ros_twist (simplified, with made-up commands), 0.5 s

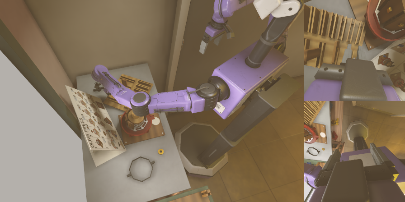R 258 41 432, 0 0 -100, 0 -100 0, 94. L 469 478 106, -41 -26 -87, -57 82 2, 20. Base. Camera -128 718 1085, 40 -33 -86, -61 -79 2

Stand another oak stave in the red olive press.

right_twist: {linear: {x: 0.000, y: 0.000, z: 0.000}, angular: {x: 0.00, y: 0.00, z: 0.00}}
right_gripper: {position: 0.094}
left_twist: {linear: {x: 0.001, y: -0.026, z: -0.008}, angular: {x: 0.30, y: -0.47, z: -0.05}}
left_gripper: {position: 0.020}
cmd_vel: {linear: {x: 0.000, y: 0.000}, angular: {z: 0.000}}
